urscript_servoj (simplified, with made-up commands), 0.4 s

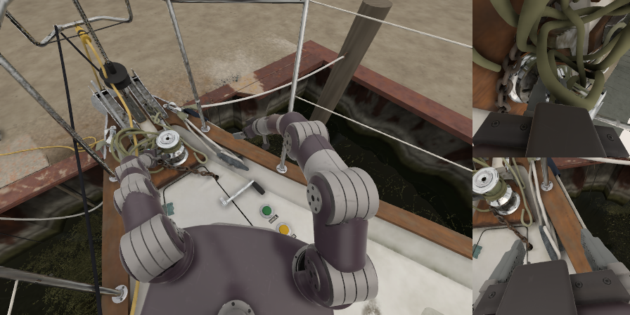R joints -14 45 46 44 75 25 -101, 631 48 363, 44 53 -72, 77 -64 0, 94. L joints 42 107 0 36 -82 -28 143, 588 527 148, 75 5 -66, 66 5 75, 20. Torso joints 195. Camera 13 13 1059, 55 6 -83, 12 -99 0
right: servoj([-0.2412, 0.7842, 0.8046, 0.7689, 1.3049, 0.4443, -1.7616])
right: rq_move(0)
left: servoj([0.7352, 1.8683, -0.0072, 0.6260, -1.4289, -0.4855, 2.5025])
left: rq_move(201)
set_torso([0.195])

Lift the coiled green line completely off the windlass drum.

right: servoj([-0.2403, 0.7806, 0.8100, 0.7672, 1.3084, 0.4469, -1.7674])
left: servoj([0.7843, 1.7312, 0.1444, 0.6947, -1.2344, -0.5611, 2.2671])
left: rq_move(174)
